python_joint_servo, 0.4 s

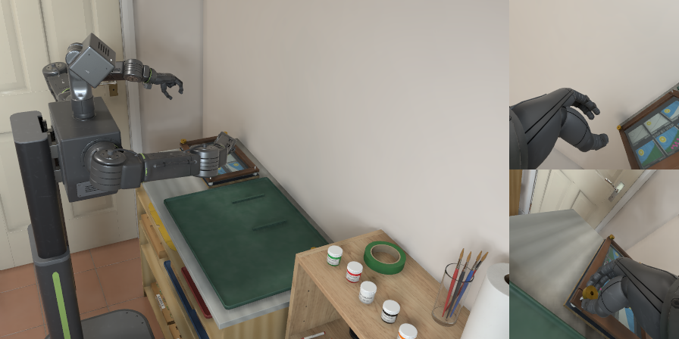R joints 80 -4 -104 54 117 -44 -47, 525 160 911, 0 0 -100, -2 100 0, 18, tips 13 23 105, 20 53 105, 5 54 105, -8 36 47, -18 35 42. L joints 91 101 -80 133 54 -51 51, 461 390 1159, 42 4 -91, -90 -8 -42, 33, tips 13 -16 104, 20 -62 106, 5 -62 105, -8 -34 56, -18 -33 50. Torso joints 769. Base. Camera -133 -1462 2000, 40 75 -52, 90 -43 6
right.servo_j([1.405, -0.065, -1.821, 0.945, 2.049, -0.772, -0.814])
right.gripper.move(0.018)
right.move_thumb(0.013, 0.023, 0.105)
right.move_index(0.020, 0.053, 0.105)
right.move_middle(0.005, 0.054, 0.105)
right.move_ring(-0.008, 0.036, 0.047)
right.move_little(-0.018, 0.035, 0.042)
left.servo_j([1.594, 1.768, -1.399, 2.328, 0.937, -0.897, 0.883])
left.gripper.move(0.033)
left.move_thumb(0.013, -0.016, 0.104)
left.move_index(0.020, -0.062, 0.106)
left.move_middle(0.005, -0.062, 0.105)
left.move_ring(-0.008, -0.034, 0.056)
left.move_little(-0.018, -0.033, 0.050)
torso.move(0.769)
base.move(0.000, 0.000, 0.000)

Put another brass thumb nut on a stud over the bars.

right.servo_j([1.387, -0.066, -1.811, 0.935, 2.033, -0.773, -0.820])
right.gripper.move(0.004)
right.move_thumb(0.014, 0.036, 0.101)
right.move_index(0.019, 0.047, 0.104)
right.move_middle(0.005, 0.048, 0.103)
right.move_ring(-0.008, 0.035, 0.047)
right.move_little(-0.018, 0.035, 0.043)
left.servo_j([1.595, 1.768, -1.398, 2.327, 0.939, -0.898, 0.881])
left.move_little(-0.017, -0.033, 0.050)
